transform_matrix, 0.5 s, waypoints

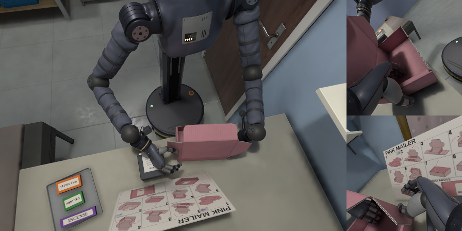R 526 -230 964, 19 84 -50, 97 -22 -1, 36, tips 14 26 123, 21 76 125, 4 78 125, -13 78 121, -27 80 109. L 521 11 838, 2 2 -100, 24 97 3, 70, tips 15 -3 124, 21 -87 125, 5 -88 125, -13 -91 122, -28 -92 108. Base. Camera 634 -320 1739, -35 17 -92, 36 93 4
right matrix: 0.117 0.974 0.192 0.526 0.486 -0.224 0.844 -0.230 0.866 -0.005 -0.500 0.964; gripper: 0.036; thumb: 0.014 0.026 0.123; index: 0.021 0.076 0.125; middle: 0.004 0.078 0.125; ring: -0.013 0.078 0.121; little: -0.027 0.080 0.109
left matrix: -0.971 0.238 0.020 0.521 0.238 0.971 0.021 0.011 -0.015 0.025 -1.000 0.838; gripper: 0.070; thumb: 0.015 -0.003 0.124; index: 0.021 -0.087 0.125; middle: 0.005 -0.088 0.125; ring: -0.013 -0.091 0.122; little: -0.028 -0.092 0.108
base: 0.000 0.000 0.000

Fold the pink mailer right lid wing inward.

right matrix: 0.120 0.974 0.190 0.532 0.485 -0.225 0.845 -0.197 0.866 -0.009 -0.499 0.961; gripper: 0.038; thumb: 0.015 0.021 0.125; index: 0.021 0.072 0.126; middle: 0.004 0.072 0.125; ring: -0.013 0.072 0.121; little: -0.027 0.074 0.109
left matrix: -0.973 0.228 0.019 0.522 0.229 0.971 0.068 0.015 -0.003 0.070 -0.998 0.822; gripper: 0.072; thumb: 0.015 -0.004 0.124; index: 0.020 -0.093 0.125; middle: 0.002 -0.090 0.127; little: -0.028 -0.093 0.108
